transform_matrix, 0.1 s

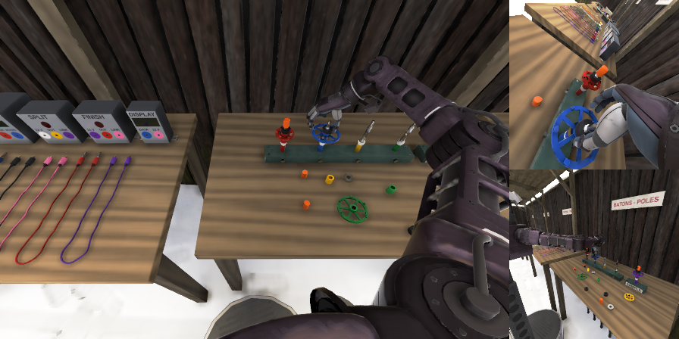R 526 -388 134, 0 0 -100, 55 83 0, 53, tips 15 2 105, 20 68 105, 5 68 105, -8 34 56, -18 33 49. Base. Camera 122 -29 559, 58 -20 -79, -33 -95 0
matrix: -0.835 0.550 0.003 0.526 0.550 0.835 -0.003 -0.388 -0.004 0.000 -1.000 0.134; gripper: 0.053; thumb: 0.015 0.002 0.105; index: 0.020 0.068 0.105; middle: 0.005 0.068 0.105; ring: -0.008 0.034 0.056; little: -0.018 0.033 0.049
base: 0.000 0.000 0.000

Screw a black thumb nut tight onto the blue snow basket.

matrix: -0.834 0.551 0.003 0.523 0.551 0.834 -0.001 -0.383 -0.003 0.001 -1.000 0.135; gripper: 0.037; thumb: 0.016 0.012 0.105; index: 0.020 0.067 0.106; ring: -0.008 0.034 0.055
